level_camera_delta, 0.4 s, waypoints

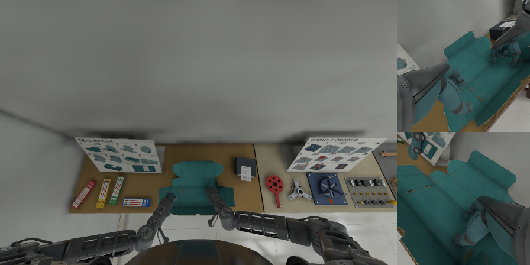R 62 918 -67, -13 99 -6, -33 2 94, 34, tips 15 17 125, 14 88 126, 6 43 74, -10 40 66. L -145 838 -105, 14 99 1, -29 5 -96, 46, tips 15 -16 125, 21 -77 126, 4 -77 125, -13 -77 122. Base. Head 0 69. Camera 1696, 0 93 36, 100 0 0

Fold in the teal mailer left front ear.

R502514498502501500486t505500501i501489500m500500500r500500499 L470548463499499500499t501500500i500500500m500499500r500500500 B500500499 E501501
